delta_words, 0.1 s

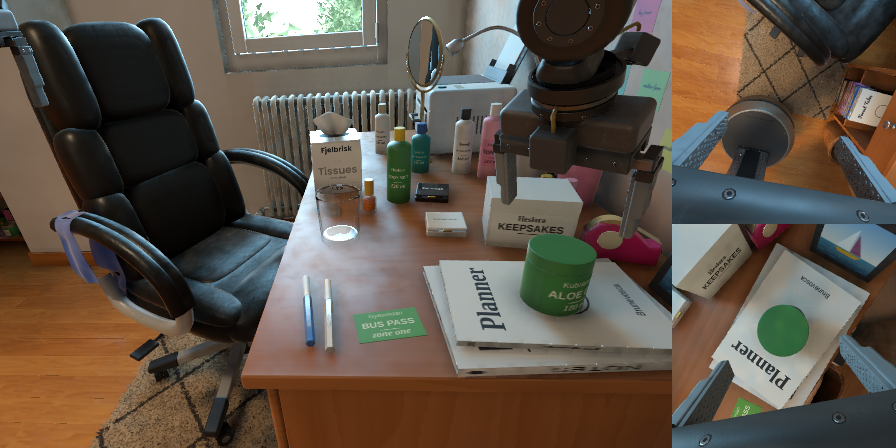R 234 186 372, 26 94 22, 66 0 -75, 110. L -524 72 616, 0 100 1, 100 0 -7, 110. Camera 1108, -3 46 89, 100 6 0

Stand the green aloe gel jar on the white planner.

done
